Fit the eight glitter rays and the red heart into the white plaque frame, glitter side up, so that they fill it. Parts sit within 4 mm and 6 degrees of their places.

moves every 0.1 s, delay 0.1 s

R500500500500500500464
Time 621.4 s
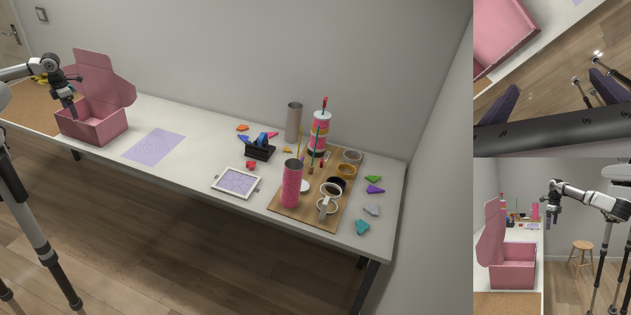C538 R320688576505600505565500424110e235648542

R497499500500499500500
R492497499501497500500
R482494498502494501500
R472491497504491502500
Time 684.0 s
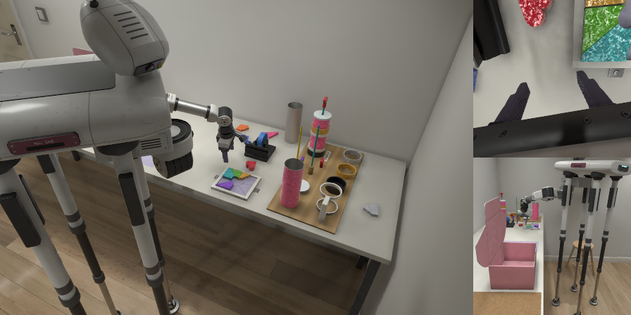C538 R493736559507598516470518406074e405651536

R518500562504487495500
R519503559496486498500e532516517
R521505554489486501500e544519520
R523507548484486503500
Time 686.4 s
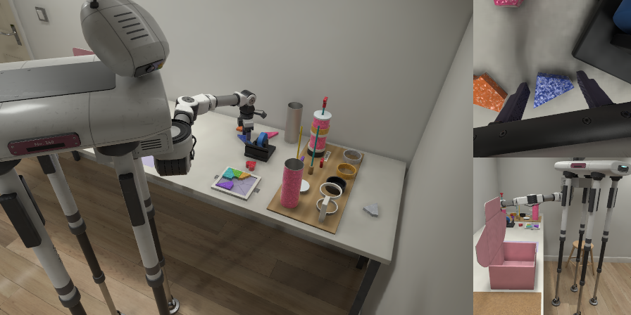C538 R515747609500600500518500402074e451670549

R500500500500500500481
hold
hold
hold
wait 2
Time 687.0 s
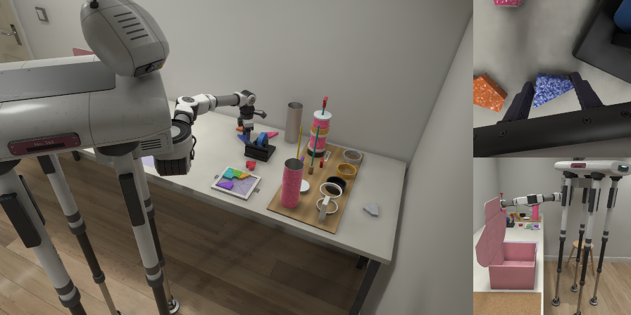C538 R515747609500600500518500402059e451670549

R500499500
R500494500500500500495
R499488499500499500500
R491481494502496499500
R482477486505492498500
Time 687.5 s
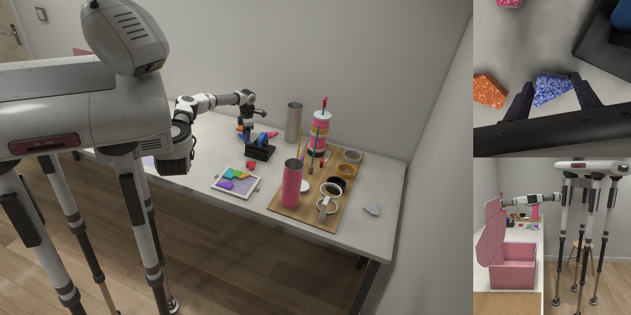C538 R515746609500600500518500402058e451669549

R472477477509487496500
R468480468512483494500
R468485462514481492500
R472488457513480491500e438482477
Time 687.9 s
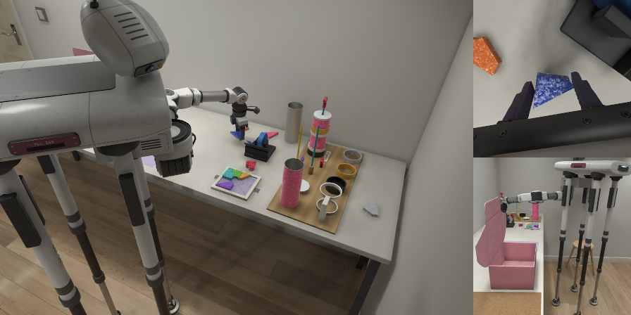C538 R505736601505599513535510407058e429660546

R477491453510479491500e449488477
R481494450506479491500e458492478
R484497447501478492500e469499482
R487500445496478493500e475502485
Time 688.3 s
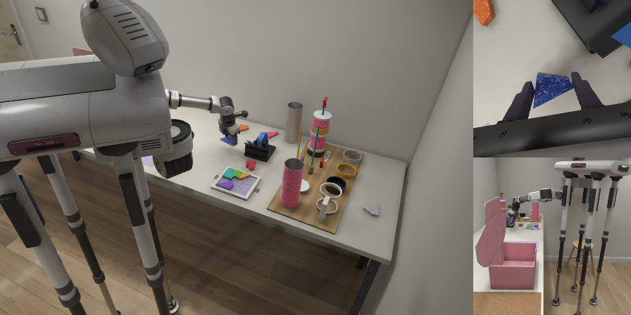C538 R495732582511595530561517423058e407654537

R491502444492477495500
R493505443488477497500
R495506443485477499500
R496508444484476501500
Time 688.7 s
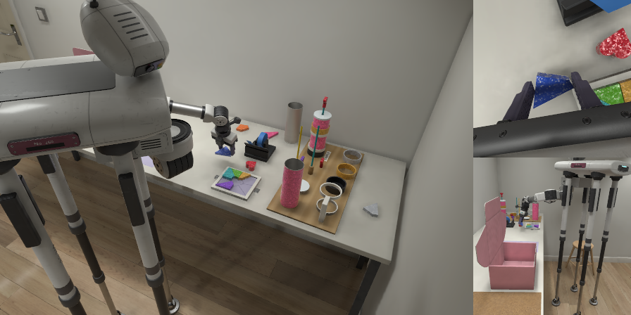C538 R491733559510597524583505445058e399655533

R497509446485477502500
R498510450487478503500
R498510458491481503500
R499510468494485502500
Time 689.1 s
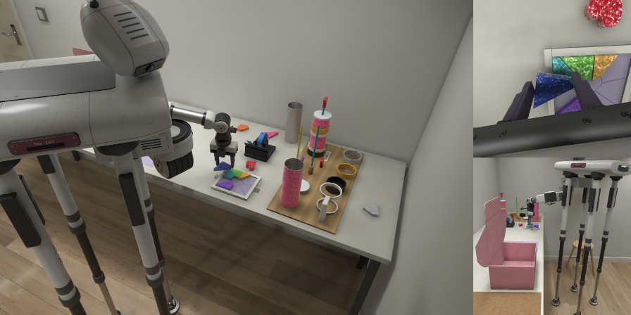C538 R489736537503600507597498474058e399659533

R499509479496490501500
R499507488498494501500
R499504495499497501500
hold
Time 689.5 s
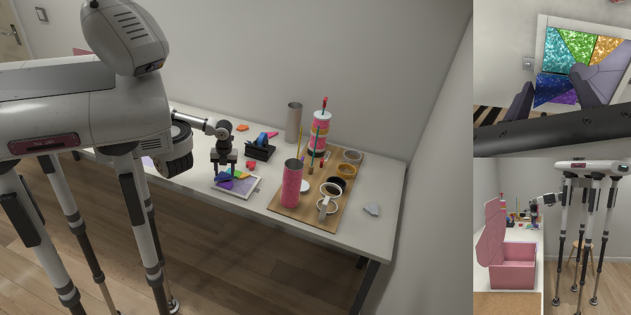C538 R488740528501600501600499491058e401662535

hold
R501502500
R501504500
R501505500
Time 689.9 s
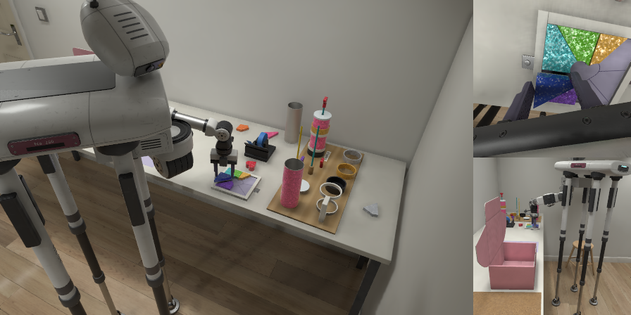C538 R488741527500600500600500491058e401662535

R501505501
R502505500
R503504500
R503503499
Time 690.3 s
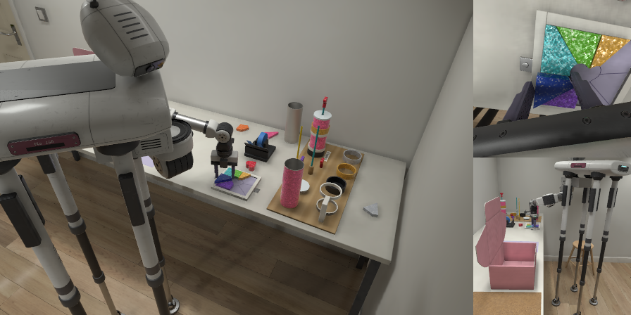C538 R489743527500600500600500491058e402663535

R503502500
R501503500
R500503500
R500503500
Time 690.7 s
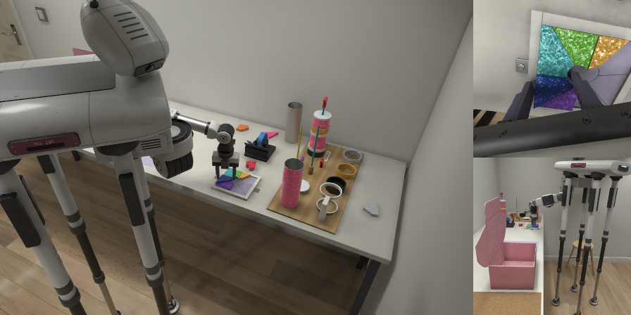C538 R490744527500600500600500491058e403664536

R500502500
R499501500
R499501500
R499502500
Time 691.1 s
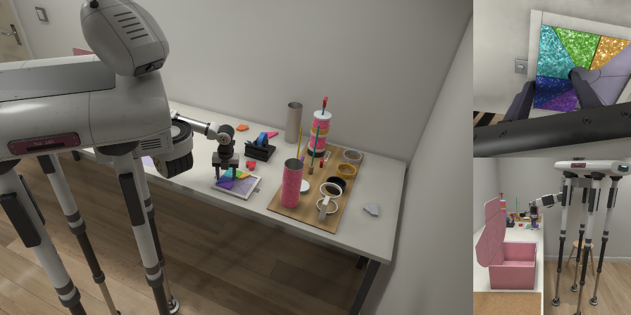C538 R490745527500600500600500491058e403665536

R500502500
hold
hold
R500501500500499499523
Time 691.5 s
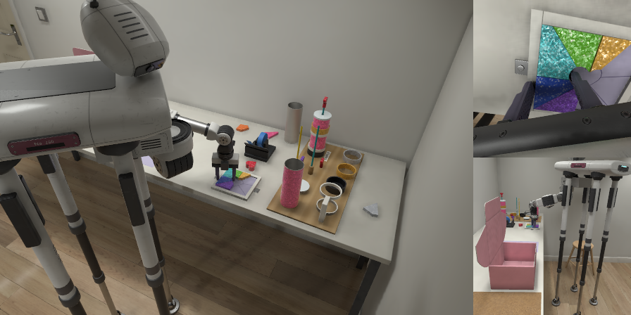C538 R490746527500600500600500491058e403665536

hold
R500501500500500500500
hold
hold
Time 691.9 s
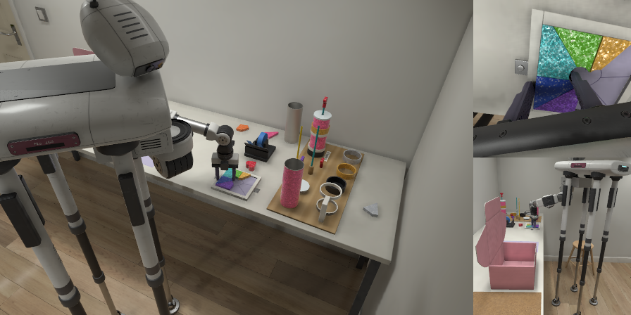C538 R490746527501600500600499492064e403665536

hold
R500498500
R500493500
R499488502
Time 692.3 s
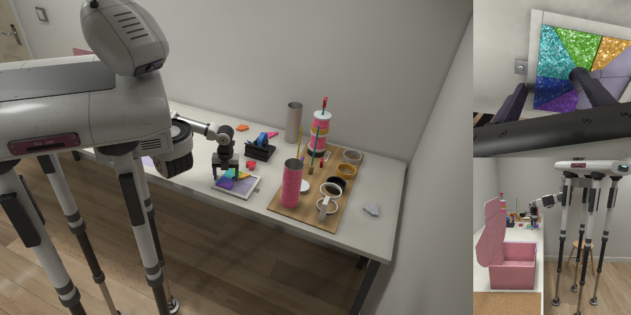C538 R490746527501600500600499492081e403665536

R497484514502498500500
R496483530505496499500
R496486548509494498500e489494493
R496491561512492496500e491498493
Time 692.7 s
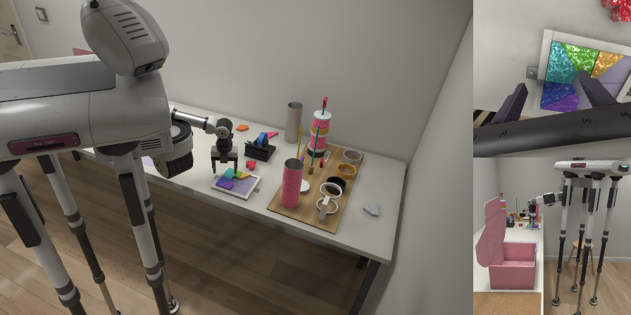C538 R489739535501600505600499495081e401661535

R498495568513492495500
R500496570513492494500
R503499570512492494500
R506499570511493494500
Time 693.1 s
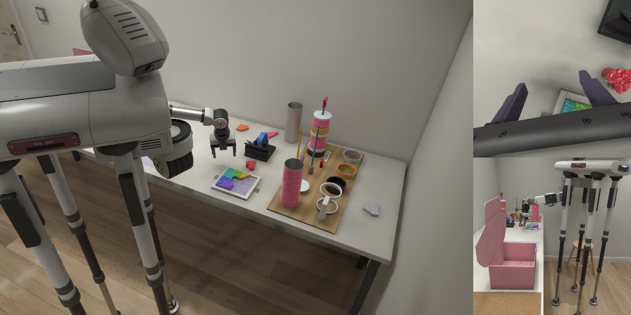C538 R488737562507597522599492506081e398661533

R509500569508493495500
R512501568506493496500
R516501567503493497500
R518502566501493500500
